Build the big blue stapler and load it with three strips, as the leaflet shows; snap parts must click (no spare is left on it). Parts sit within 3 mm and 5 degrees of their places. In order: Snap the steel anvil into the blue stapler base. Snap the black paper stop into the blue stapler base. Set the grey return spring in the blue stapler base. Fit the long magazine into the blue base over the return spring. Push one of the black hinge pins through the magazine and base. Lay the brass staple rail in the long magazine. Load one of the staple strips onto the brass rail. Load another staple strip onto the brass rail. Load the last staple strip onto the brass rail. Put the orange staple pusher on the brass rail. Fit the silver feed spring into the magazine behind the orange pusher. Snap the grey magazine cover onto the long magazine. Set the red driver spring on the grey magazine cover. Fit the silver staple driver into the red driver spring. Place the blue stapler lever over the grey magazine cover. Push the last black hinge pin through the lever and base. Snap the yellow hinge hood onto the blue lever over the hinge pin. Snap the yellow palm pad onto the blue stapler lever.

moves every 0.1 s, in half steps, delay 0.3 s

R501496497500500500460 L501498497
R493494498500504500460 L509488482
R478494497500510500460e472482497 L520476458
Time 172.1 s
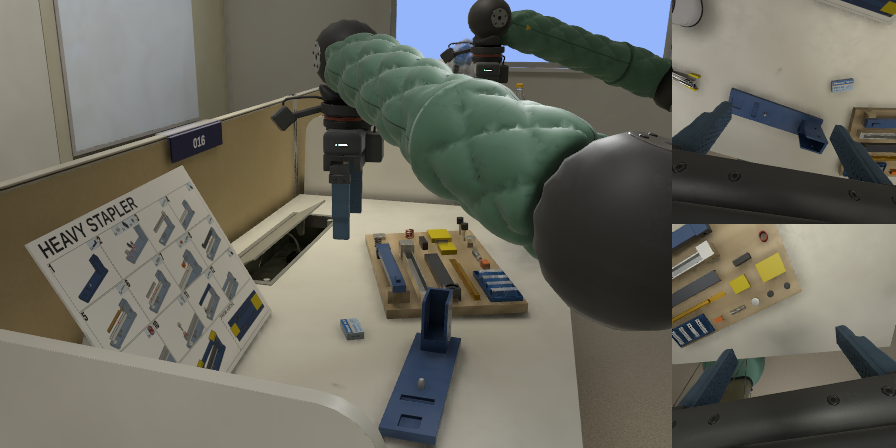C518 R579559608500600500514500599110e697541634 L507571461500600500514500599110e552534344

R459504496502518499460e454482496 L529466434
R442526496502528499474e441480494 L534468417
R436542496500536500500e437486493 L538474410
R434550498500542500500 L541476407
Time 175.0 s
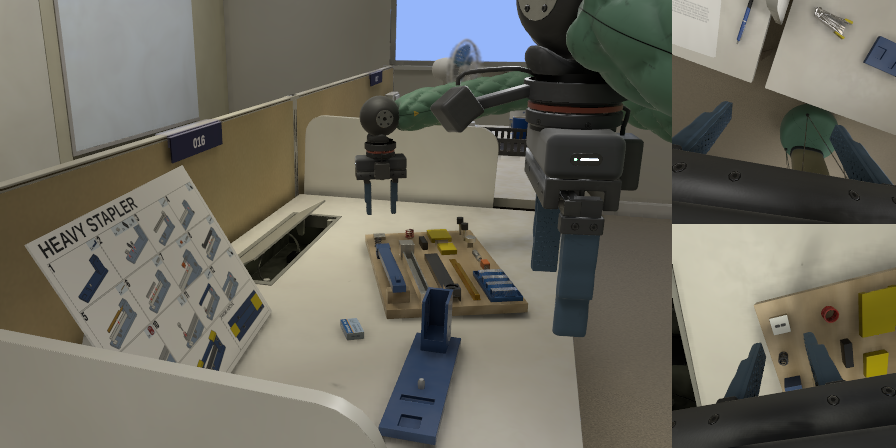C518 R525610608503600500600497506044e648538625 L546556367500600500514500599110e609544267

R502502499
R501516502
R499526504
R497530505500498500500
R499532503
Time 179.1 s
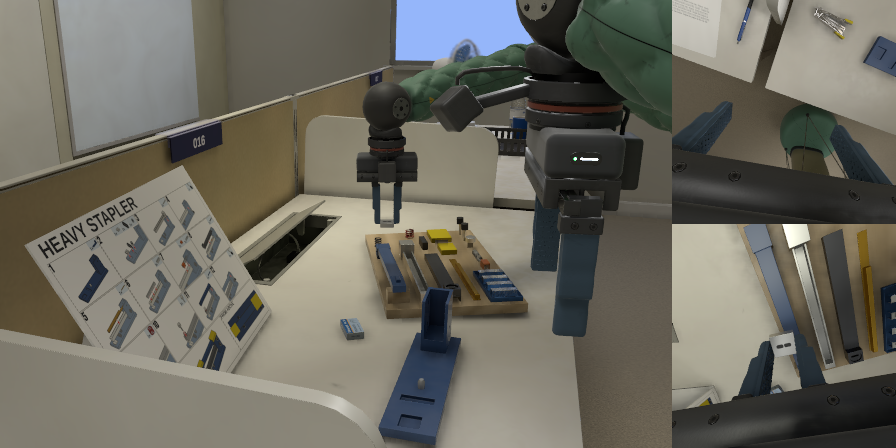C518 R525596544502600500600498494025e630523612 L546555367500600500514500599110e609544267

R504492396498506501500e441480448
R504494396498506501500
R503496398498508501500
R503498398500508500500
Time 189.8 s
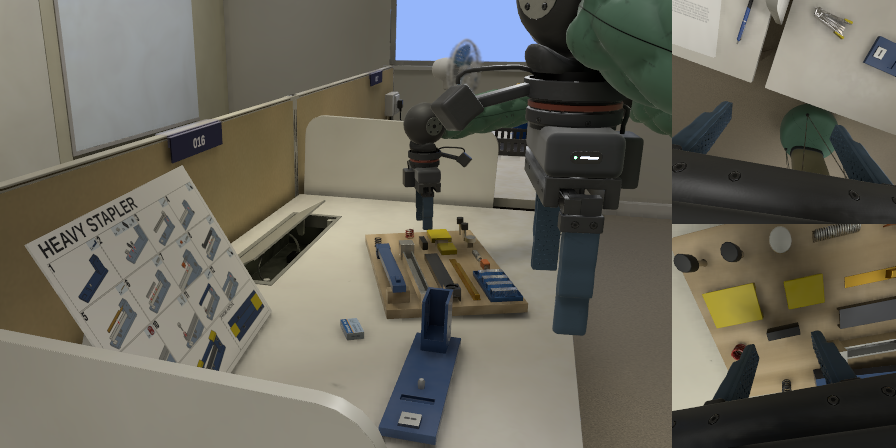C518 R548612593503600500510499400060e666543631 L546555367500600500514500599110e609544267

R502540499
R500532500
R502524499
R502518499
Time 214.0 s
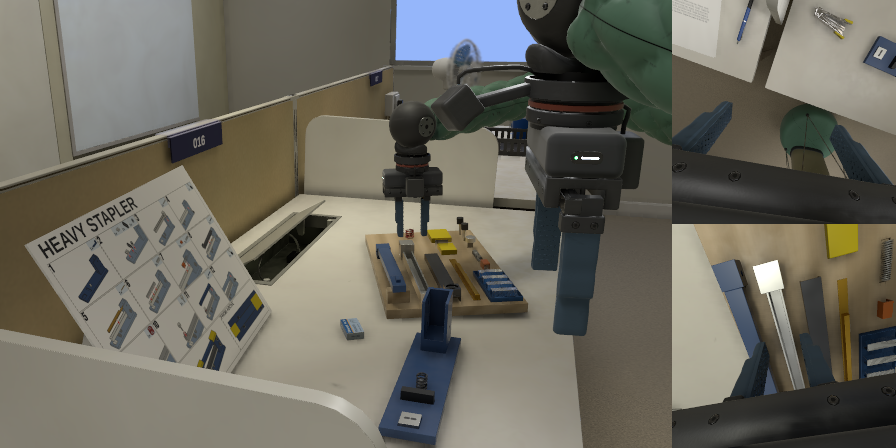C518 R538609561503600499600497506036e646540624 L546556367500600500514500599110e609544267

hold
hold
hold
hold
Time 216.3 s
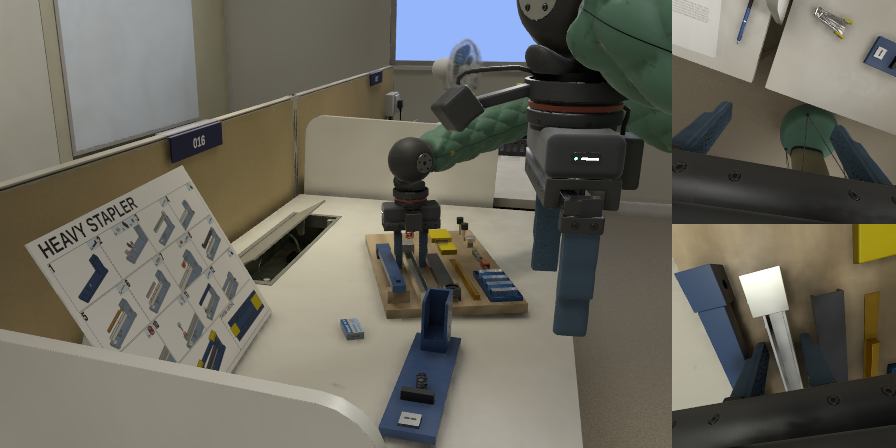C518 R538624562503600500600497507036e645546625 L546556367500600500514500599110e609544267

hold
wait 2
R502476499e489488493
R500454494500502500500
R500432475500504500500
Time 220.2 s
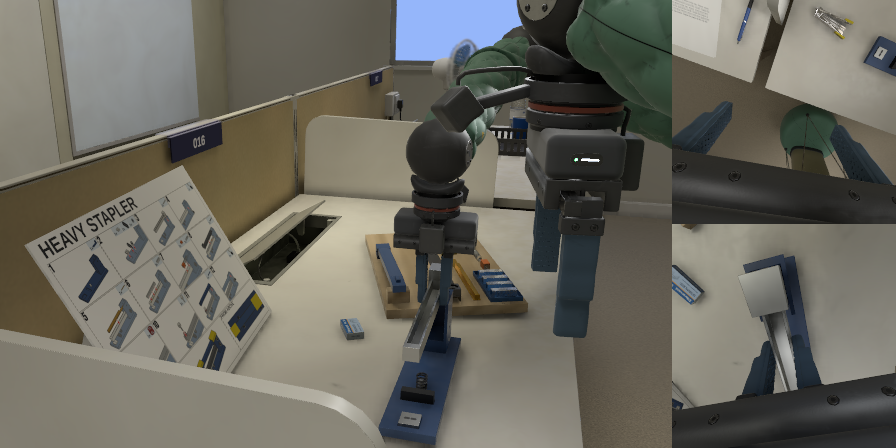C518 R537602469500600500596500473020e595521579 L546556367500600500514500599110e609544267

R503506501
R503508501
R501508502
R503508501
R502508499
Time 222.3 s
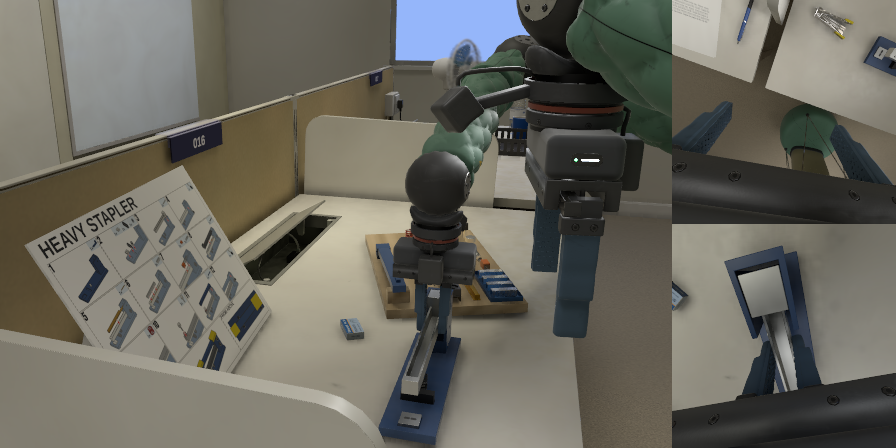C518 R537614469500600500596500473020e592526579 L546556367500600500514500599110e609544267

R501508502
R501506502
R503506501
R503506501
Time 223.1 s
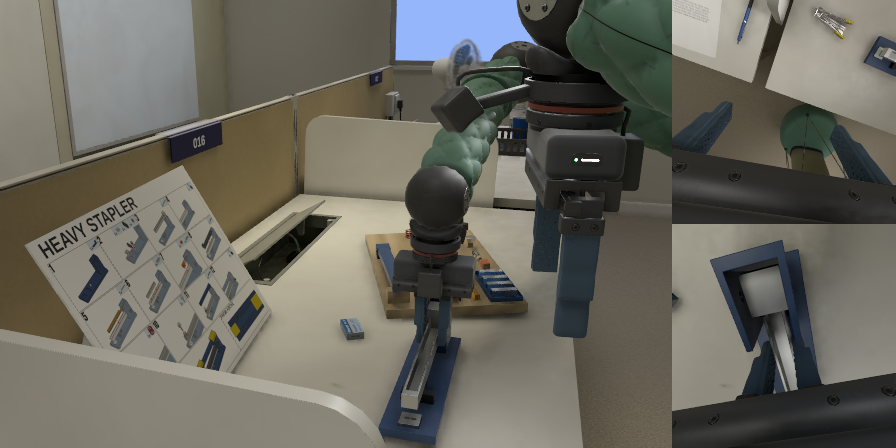C518 R537619469500600500596500473020e591529579 L546556367500600500514500599110e609544267

R501498502
hold
R503498501
hold
hold
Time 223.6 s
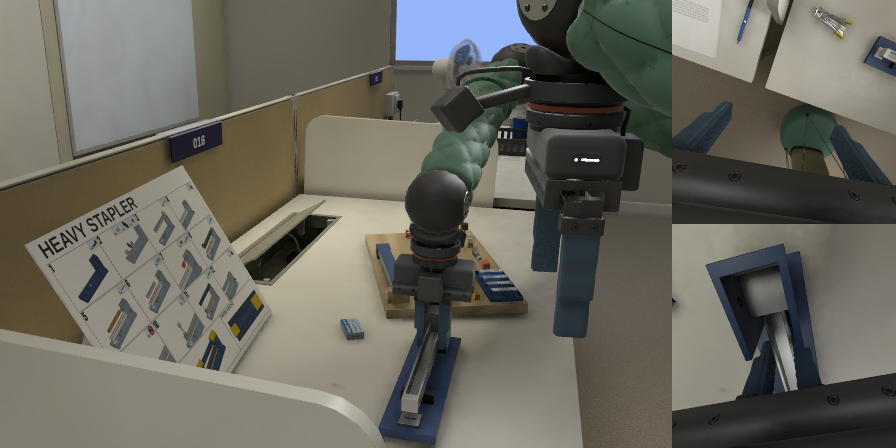C518 R537620470500600500596500473020e591530579 L546556367500600500514500599110e609544267

R503496501500500500512
hold
hold
R501498502
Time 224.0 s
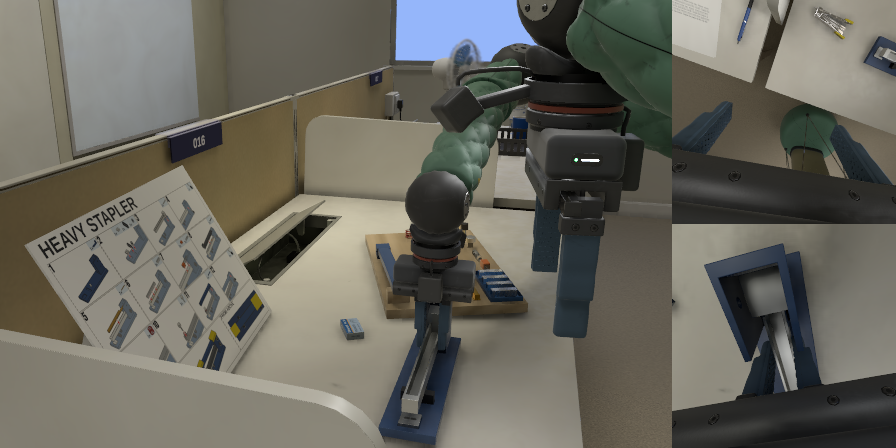C518 R537620470500600500596500473020e591530579 L546556367500600500514500599110e609544267

hold
hold
hold
R503474501
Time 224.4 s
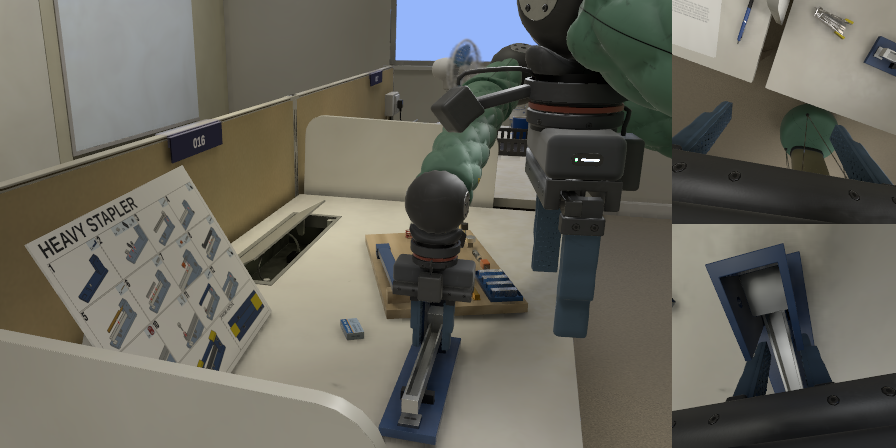C518 R537620470500600500596500473032e591530579 L546556367500600500514500599110e609544267

R503448503498500501497e505482496
R505422509496498499500e518474511
R507410517491496499500e526478523
R511404534489494499500e541482541
R515410552487492500500e549494554
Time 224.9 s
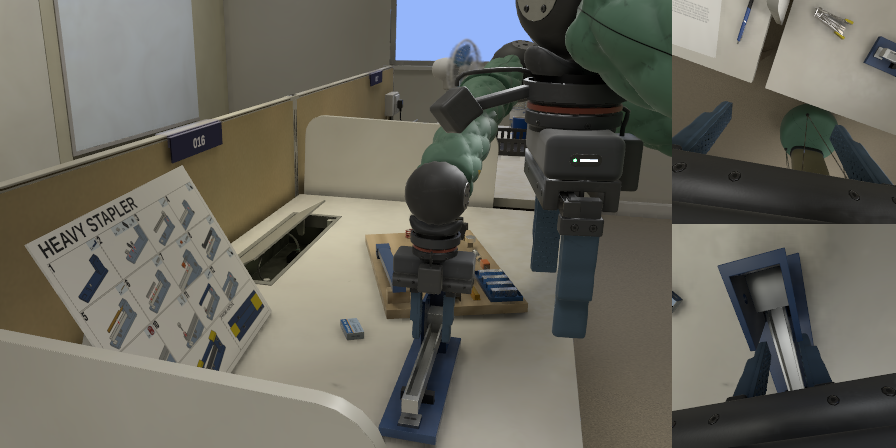C518 R537613470500600499596500473030e594525581 L546556367500600500514500599110e609544267

R518422568485490499500e559508565
R521430579482490497500e568516573
R525448589482490497500e570528574
R524456593482490497500e575534575
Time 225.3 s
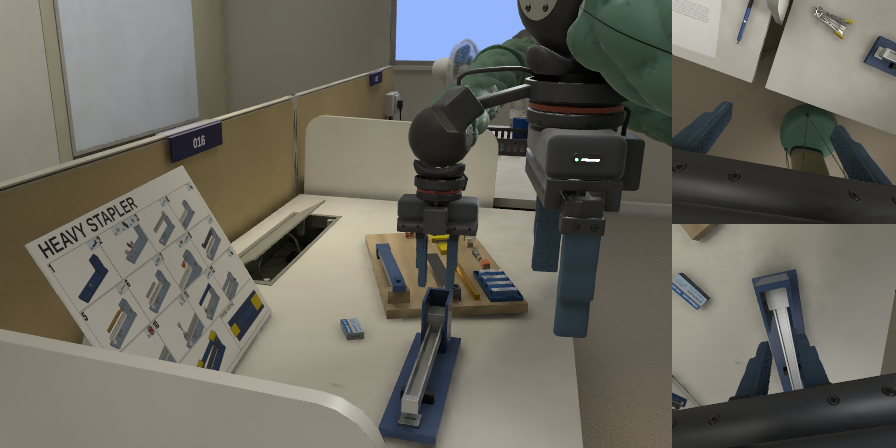C518 R540594478500600491598498479029e606522593 L546556367500600500514500599110e609544267

R526466599482490497500e578542572
R528474598480488498500e578548567
R528482600480488498500e582548564
R528488600480488498500e579546554
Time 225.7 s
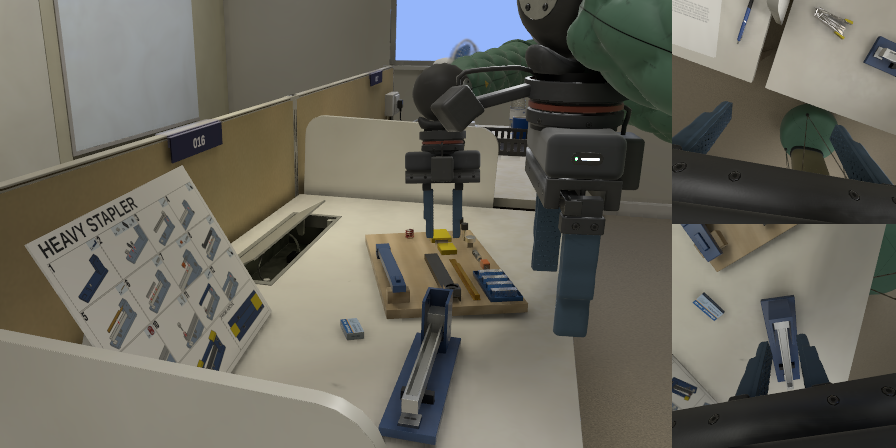C518 R544583497503597478599494487029e625529610 L546556367500600500514500599110e609544267

R529492602480488498500e579548550
R529496602479488499500e574546541
R528500600479488499500
R528504598478488497500
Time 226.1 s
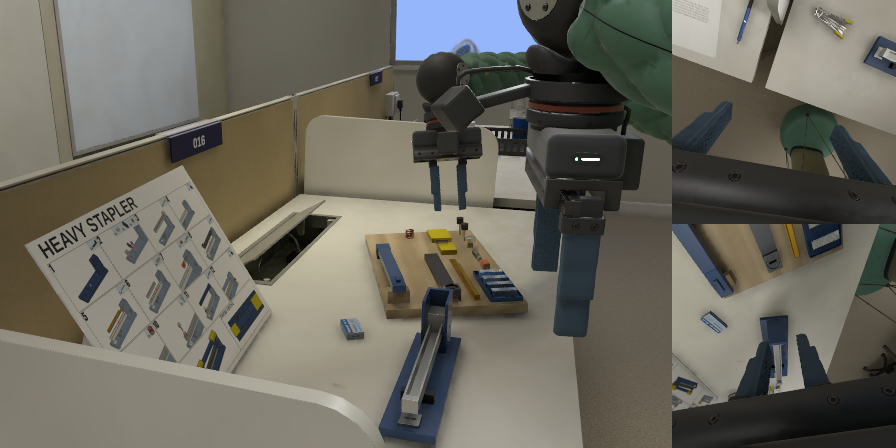C518 R550580519507593464600492497029e644539623 L546556367500600500514500599110e609544267

R529506602480486496500
R528508600480488498500e557530519
R528512600480488498500
R528514598480488498500
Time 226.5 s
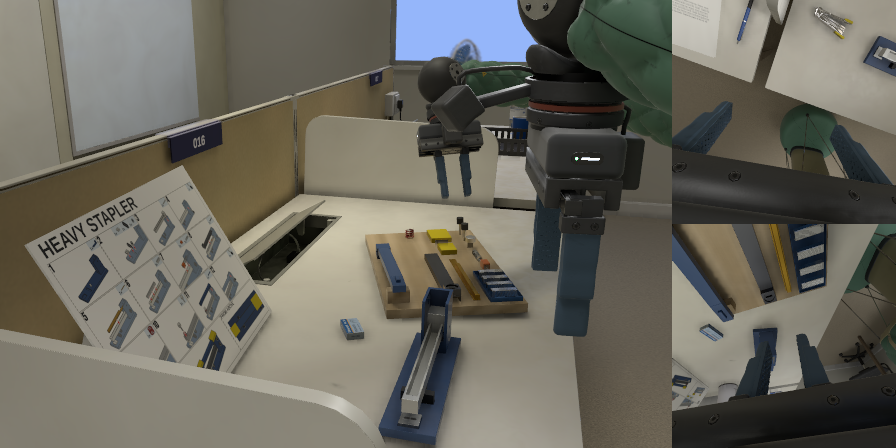C518 R556581540512586450599490507029e661548631 L546556367500600500514500599110e609544267

R527518596480488498500
R528520598483488499500
R527526596485490499500
R527530596484490497500e520516504
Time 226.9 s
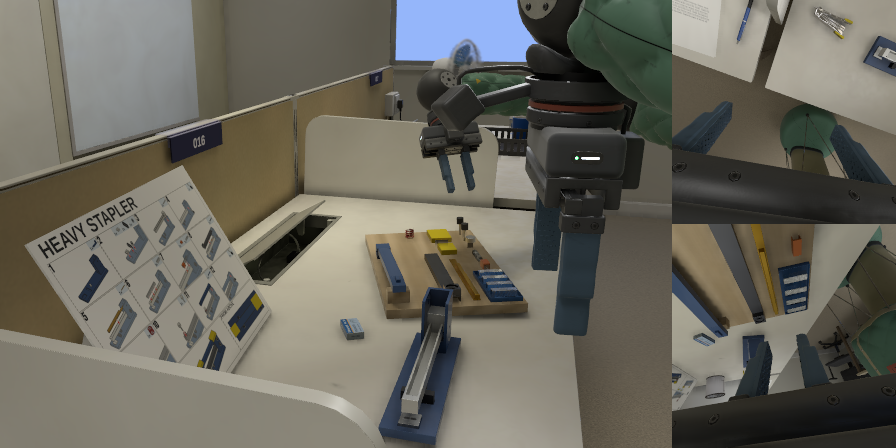C518 R561584559517578440598491516029e671553633 L546555367500600500514500599110e609544267

R526534593485490499500e518512503
R525538589487492500500e509508501
R523542577489494499500
R518544563491494499500
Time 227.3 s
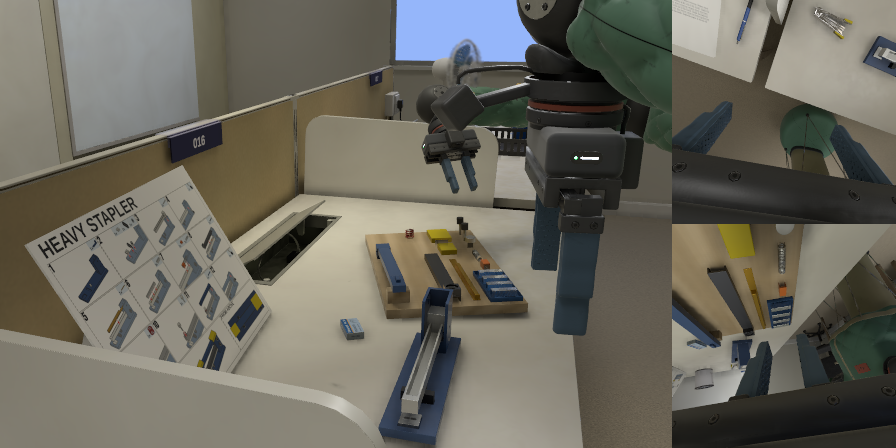C518 R568590583524568431596493526029e681559635 L546555367500600500514500599110e609544267

R514546542493494498500
R507538521
R504520507
hold
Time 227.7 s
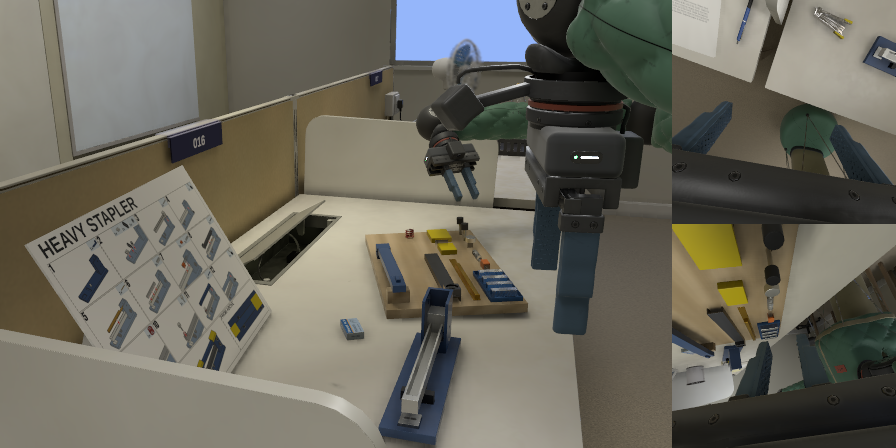C518 R572600599527562427595495531029e684561636 L546555367500600500514500599110e609544267

hold
R501496497
hold
hold
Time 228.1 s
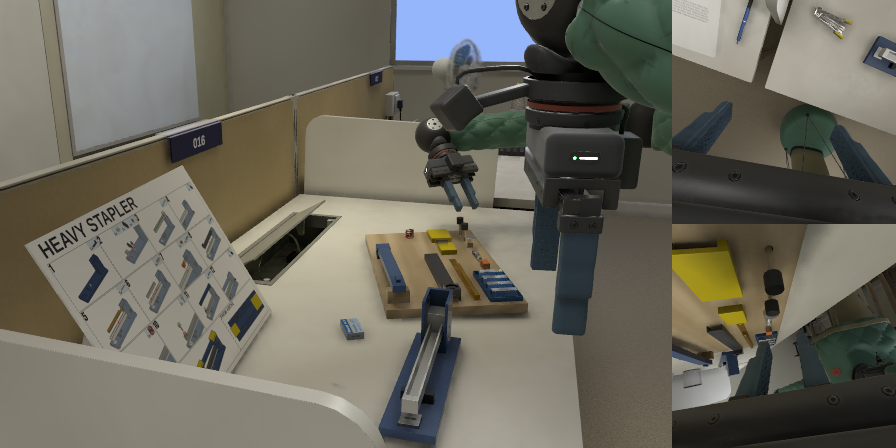C518 R573605601528562426595495532029e684562636 L546556367500600500514500599110e609544267

hold
R501496496
hold
R501496496
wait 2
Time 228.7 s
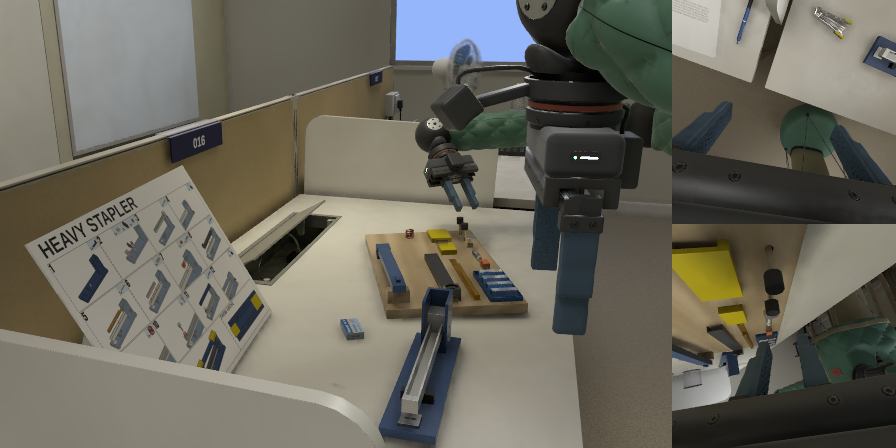C518 R572605601528562427595495532029e683562636 L546555367500600500514500599110e609544267

R501514497501500497500
R501532496
R501538496501500497500
R501532497
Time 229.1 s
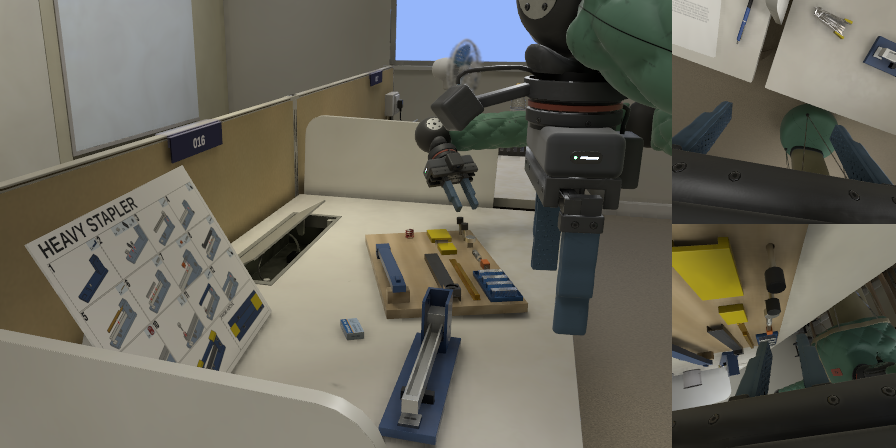C518 R572606601529562427595494532029e683562636 L546555367500600500514500599110e609544267

R502524499
R504516499
R501510497
R501504497
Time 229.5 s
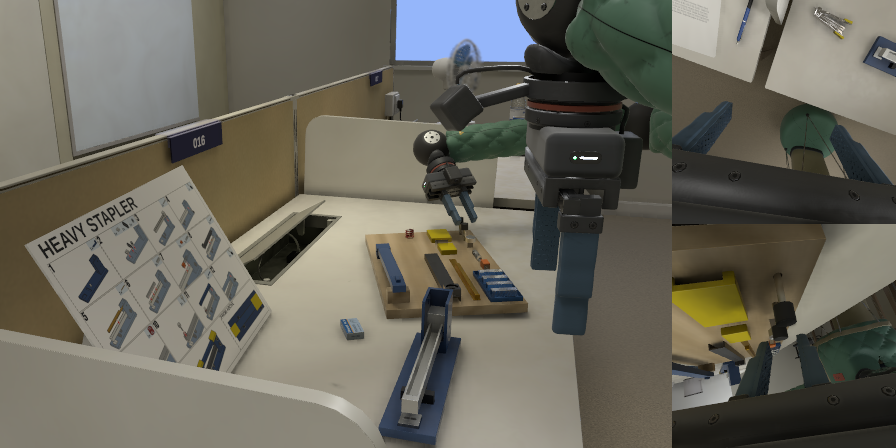C518 R572613600529562427594493532029e682563636 L546556367500600500514500599110e609544267

R501500497
R501498497500500500471
hold
hold
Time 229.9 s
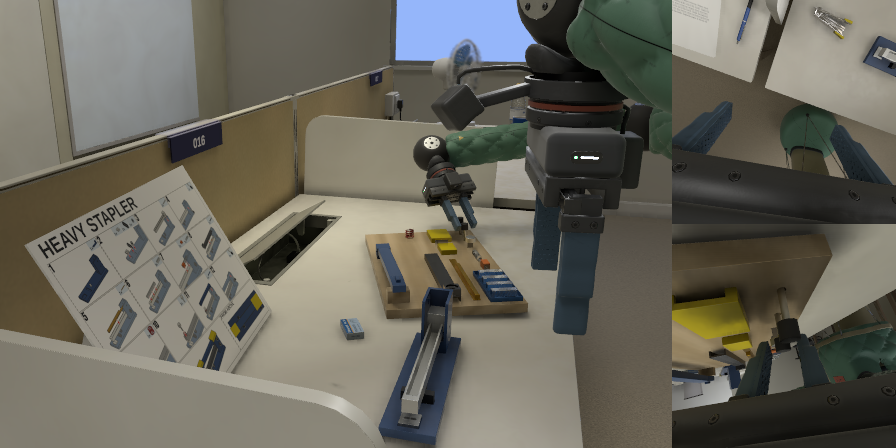C518 R572616600529562427594493532029e682564636 L546556367500600500514500599110e609544267

hold
hold
hold
hold
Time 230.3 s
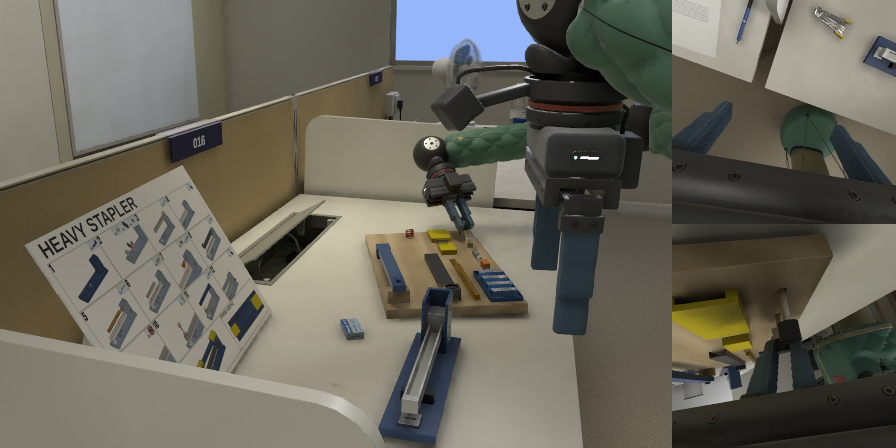C518 R572616600529562427594493532014e682564635 L546555367500600500514500599110e609544267

R502496499
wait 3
R501476497
R500456494
R507440475504496507500
R514438451510492511500
R515448428514490517500e506484500
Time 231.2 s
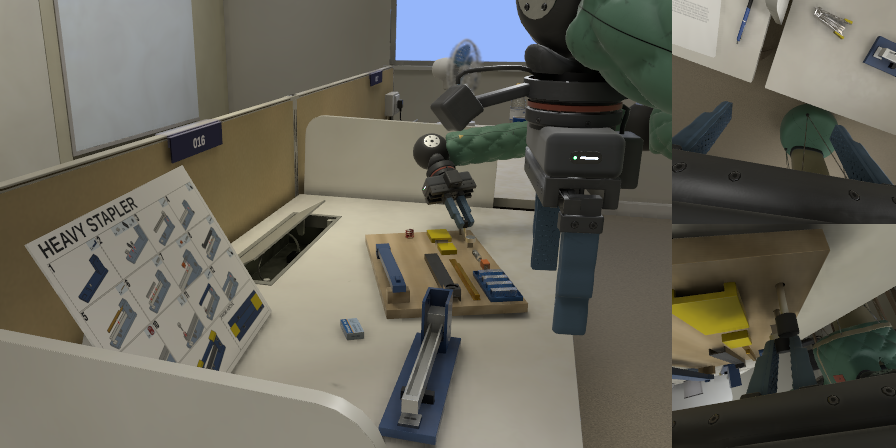C518 R572612600529562427595493532014e682563636 L546555367500600500514500599110e609544267

R510464413517488520500
R506476408518486522500
R502484409518484524500
R499490414520486523500
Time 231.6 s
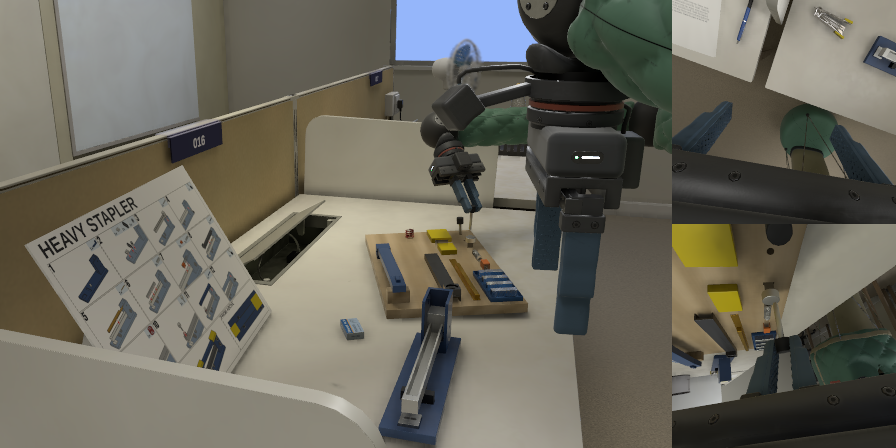C518 R574602586527572436592500538014e685561636 L546555367500600500514500599110e609543267

R499492418520486523500
R500494422520486523500e473484496
R499496425520486523500
R497494425520484523500
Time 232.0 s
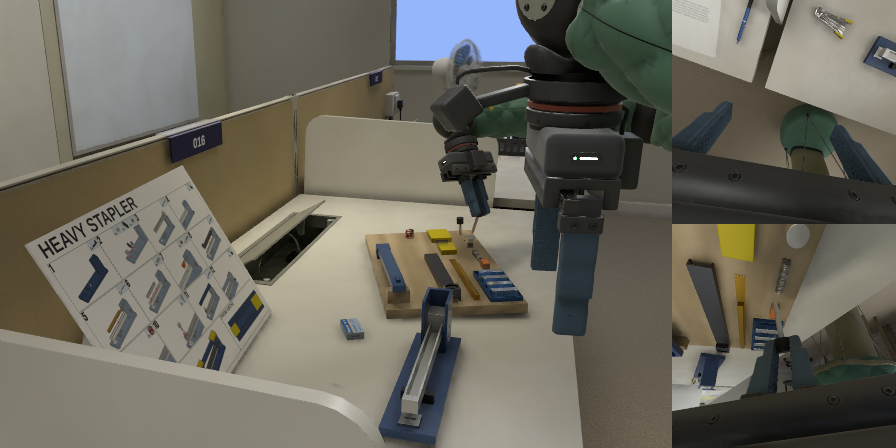C518 R574600568520585450587509549014e683559636 L546556367500600500514500599110e609543267

R497498427518484524500
R496500430518486524500
R497500432520486523500
R495500432521486525500
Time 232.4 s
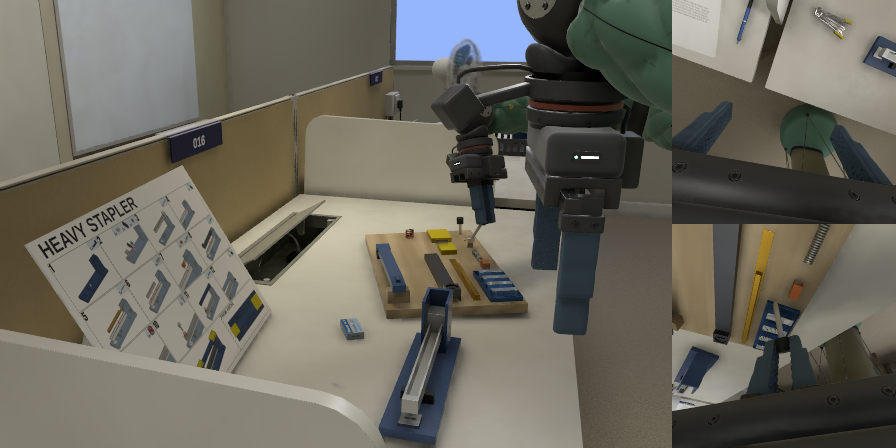C518 R573600554511593464579514559014e678557635 L546555367500600500514500599110e609544267

R494502430521484525500e446478488
R494502430520484523500
R494502430520486523500
R494504430518486524500
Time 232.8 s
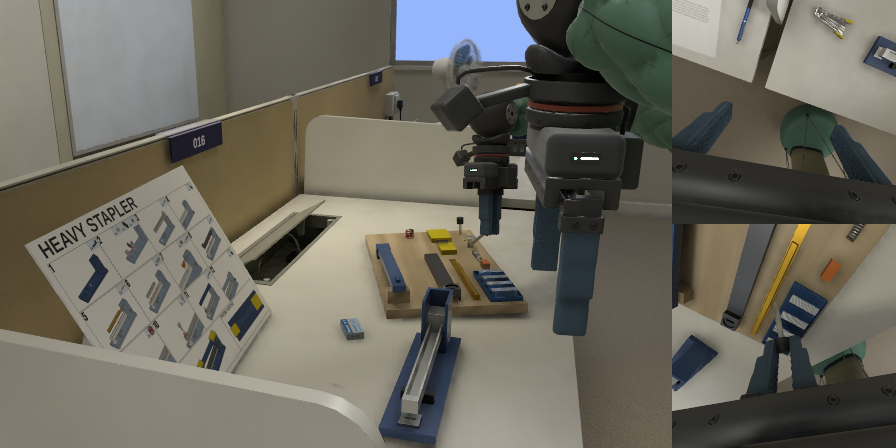C518 R572601537495598480568517571014e667553633 L546556367500600500514500599110e609544267

R492504431518484524500
R492506431520484523500e421476471
R493508427521484525500e412474461
R492508425521486525500e406478457
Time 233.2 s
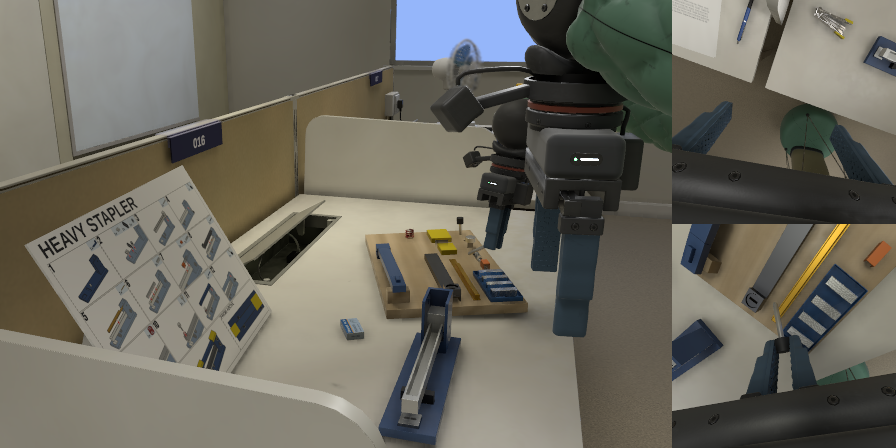C518 R570602522480598493557517581014e654549629 L546556367500600500514500599110e609544267

R492510423520486523500e400482450
R489514420520484523500e392484438
R488520418520484523500e386490428
R487526416518486524500e386494419
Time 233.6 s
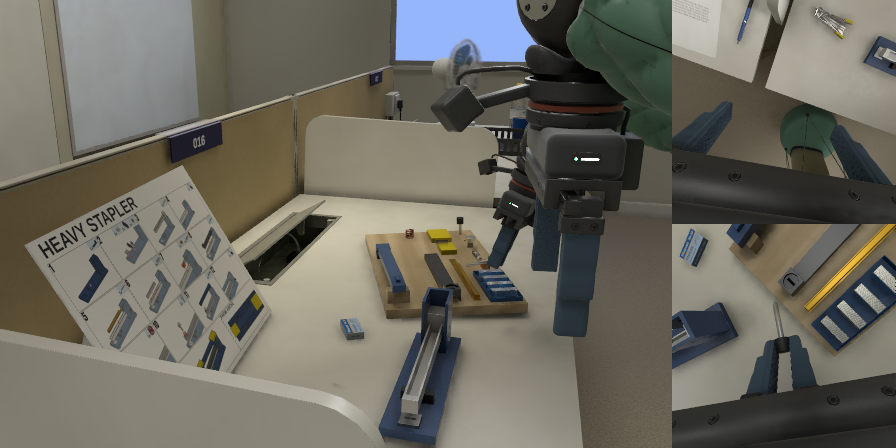C518 R567604506464593506545512589014e634544619 L546556367500600500514500599110e609544267

R487532414518486524500e385498411
R486540425515488520500
R485544442511490515500
R487542466508492512500
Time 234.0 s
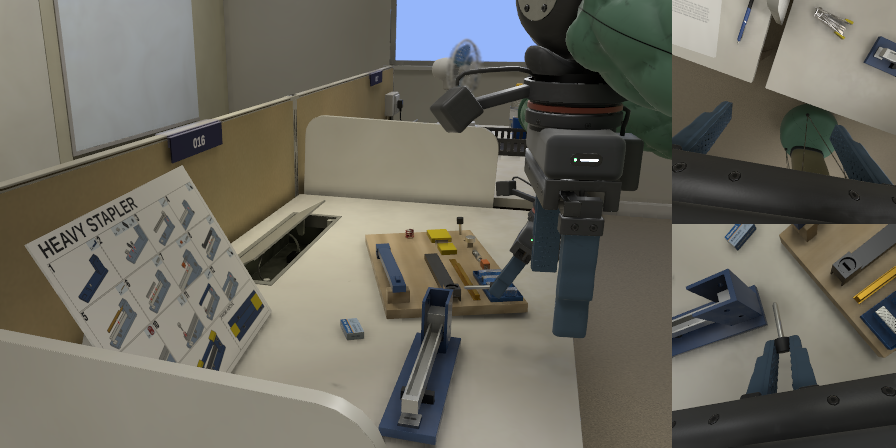C518 R564610488447584514533505594014e610541602 L546556367500600500514500599110e609544267

R491536484507496508500
R492518496503498503500
R494504500
hold
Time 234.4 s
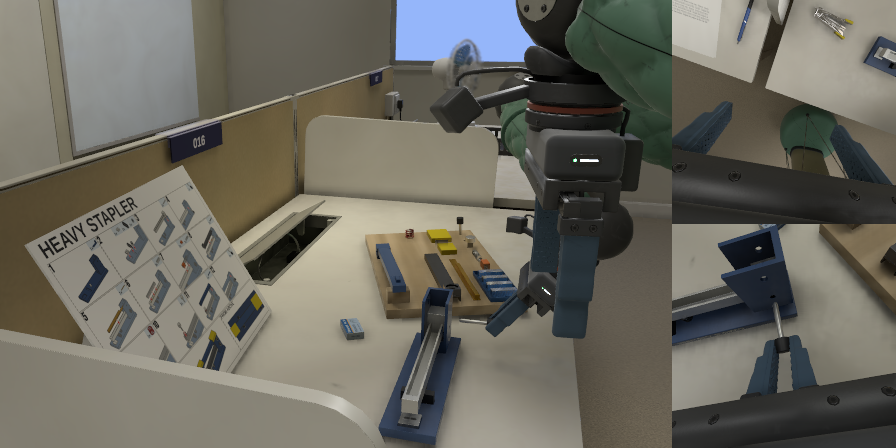C518 R561620479439578517528501596014e597546591 L546556367500600500514500599110e609544267

hold
hold
hold
R501498504
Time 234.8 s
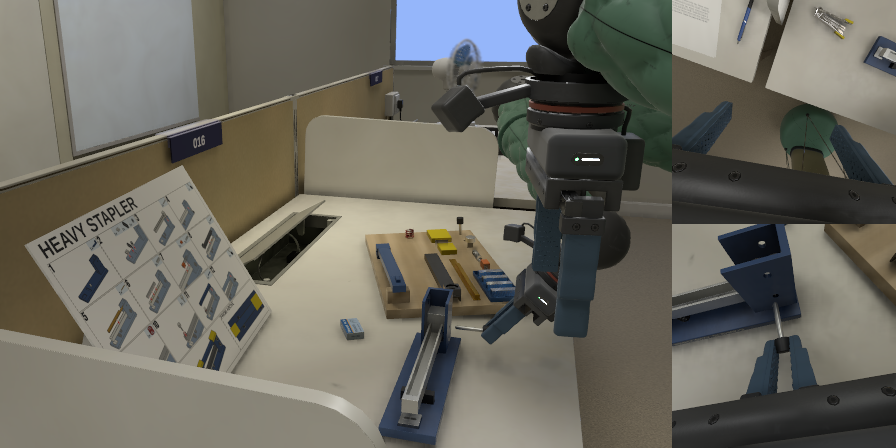C518 R559620479439578517527500596014e597546591 L546556367500600500514500599110e609544267

R504498505
R504498505
hold
hold
hold
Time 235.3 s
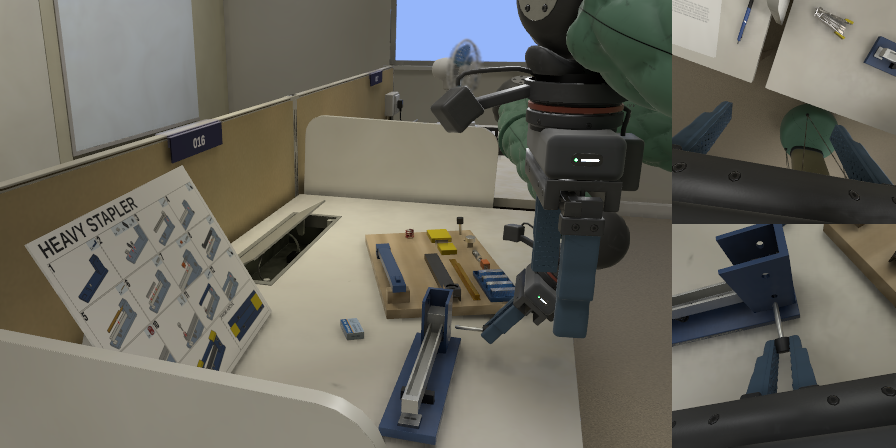C518 R560621479439578517527501596014e597546592 L546556367500600500514500599110e609544267

R499498503
R497498503
R495498504
R491498505
R491498505
